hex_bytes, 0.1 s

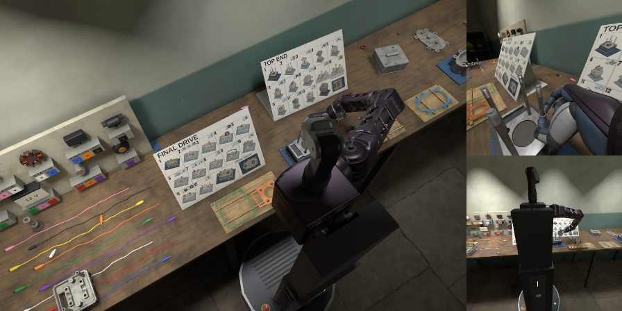R 261 1288 802, -37 70 -61, -86 -1 51, 3, tips 15 27 90, 17 47 92, 5 38 53, -9 36 47, -18 35 43. Base. Camera 1407, -5 88 48, 100 5 0

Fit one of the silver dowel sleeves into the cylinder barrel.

7B17FC859800800800FFF7FF8107F28057F27E8800800800800800800800800800800800800
